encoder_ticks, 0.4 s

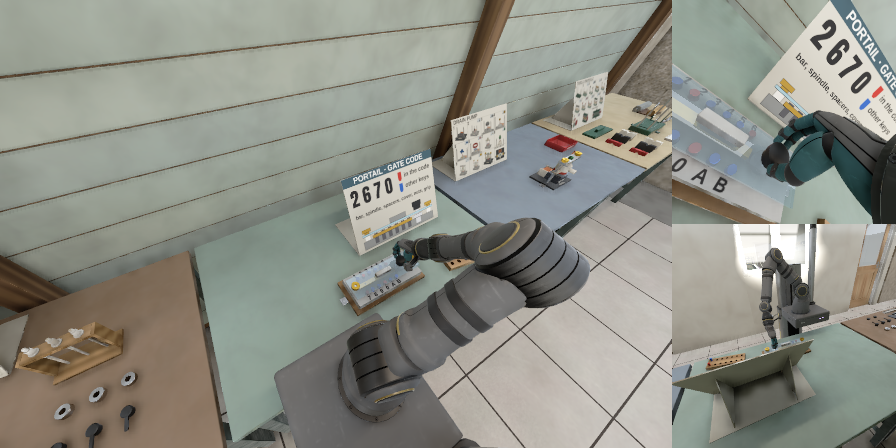R joints 106 34 43 126 43 14 -103, 297 -299 88, -1 1 -100, 98 -18 -1, 25, tips 10 21 104, 22 57 105, 6 60 105. Torso joints 591. Base. Camera 7 119 763, 59 -33 -74, -49 -87 0
3254,2436,2537,3477,2541,2202,879,25,10,21,104,22,57,105,6,60,105,591,0,0,2048

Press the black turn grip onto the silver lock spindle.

3254,2419,2535,3478,2540,2217,889,10,17,59,85,18,37,97,4,39,96,592,0,0,2048
